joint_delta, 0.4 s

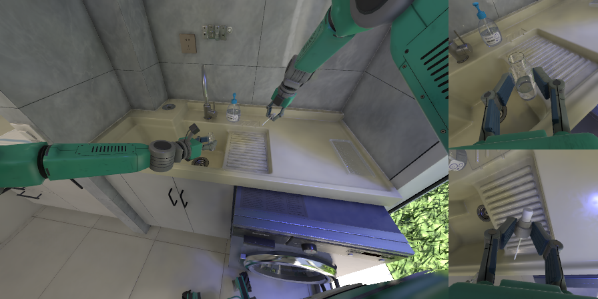R joints 128 2 -16 78 32 -40 23, 660 -382 1069, 27 9 -96, -78 -56 -28, 23. L joints 86 19 71 95 -2 23 94, 596 -83 1031, 56 -75 -34, -80 -60 0, 31. Torso joints 411. Base. Camera 127 -22 1420, 71 -18 -68, -25 -97 0

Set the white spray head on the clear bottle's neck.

R587536613592448537289477 L495553498585484527491469 B500500500
